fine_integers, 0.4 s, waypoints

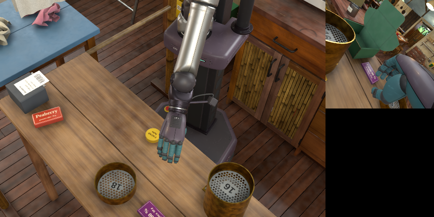R 587 224 154, 27 7 -96, 89 35 28, 28, tips 15 26 124, 21 68 125, 4 68 125, -13 69 122, -28 71 109. Camera 1179 531 1212, -54 -32 -78, -53 85 1
58655,22431,15439,16558,24269,3172,2756,1481,2550,12406,2098,6813,12543,429,6801,12540,-1258,6904,12181,-2753,7123,10947

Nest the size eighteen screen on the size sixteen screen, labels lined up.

65255,9433,8068,19177,22245,2444,2767,1476,2548,12402,2105,6892,12531,426,6819,12546,-1281,6904,12200,-2705,7092,10956
